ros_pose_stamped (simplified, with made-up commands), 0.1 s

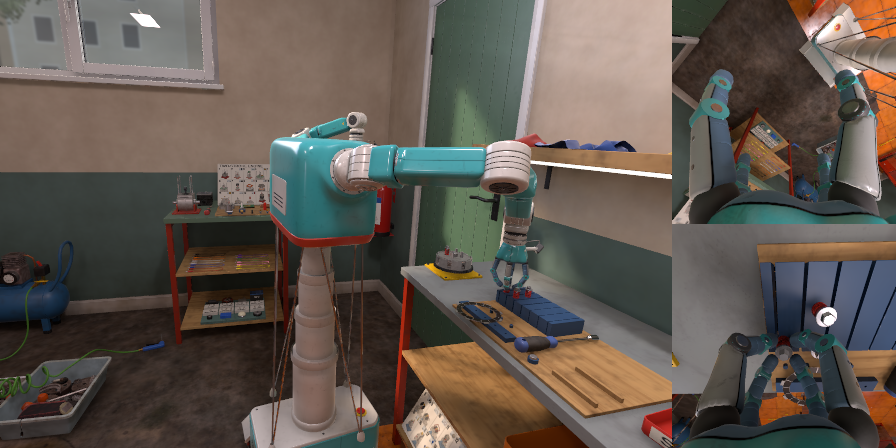R 467 -377 71, 0 0 -100, -81 -59 0, 23, tips 0 -18 123, 18 0 123, 0 18 123, -19 0 123. L 299 363 330, 0 0 -100, 0 -100 0, 126, tips 0 73 123, 73 0 123, 0 -73 123, -73 0 123. Base. Camera -366 -1096 482, 36 90 -24, 93 -36 3
right_pose: {position: {x: 0.4666, y: -0.3766, z: 0.0708}, orientation: {x: 0.892, y: -0.452, z: 0.000, w: 0.001}}
right_gripper: {position: 0.0233}
right_thumb: {thumb_x: 0.0000, thumb_y: -0.0184, thumb_z: 0.1231}
right_index: {index_x: 0.0183, index_y: 0.0000, index_z: 0.1231}
right_middle: {middle_x: 0.0000, middle_y: 0.0183, middle_z: 0.1233}
right_ring: {ring_x: -0.0185, ring_y: 0.0000, ring_z: 0.1230}
left_pose: {position: {x: 0.2992, y: 0.3630, z: 0.3299}, orientation: {x: 1.000, y: -0.001, z: 0.000, w: 0.000}}
left_gripper: {position: 0.1261}
left_thumb: {thumb_x: 0.0000, thumb_y: 0.0727, thumb_z: 0.1231}
left_index: {index_x: 0.0728, index_y: 0.0000, index_z: 0.1231}
left_middle: {middle_x: 0.0000, middle_y: -0.0728, middle_z: 0.1231}
left_ring: {ring_x: -0.0728, ring_y: 0.0000, ring_z: 0.1231}
base: {forward: 0.0000, left: 0.0000, turn_left: 0.000}

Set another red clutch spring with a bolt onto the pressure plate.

right_pose: {position: {x: 0.4665, y: -0.3759, z: 0.0655}, orientation: {x: 0.892, y: -0.452, z: 0.001, w: 0.001}}
right_gripper: {position: 0.0236}
right_thumb: {thumb_x: 0.0000, thumb_y: -0.0185, thumb_z: 0.1231}
right_index: {index_x: 0.0182, index_y: 0.0000, index_z: 0.1235}
right_middle: {middle_x: 0.0000, middle_y: 0.0187, middle_z: 0.1234}
right_ring: {ring_x: -0.0185, ring_y: 0.0000, ring_z: 0.1236}
left_pose: {position: {x: 0.2993, y: 0.3631, z: 0.3299}, orientation: {x: 1.000, y: -0.001, z: 0.000, w: 0.000}}
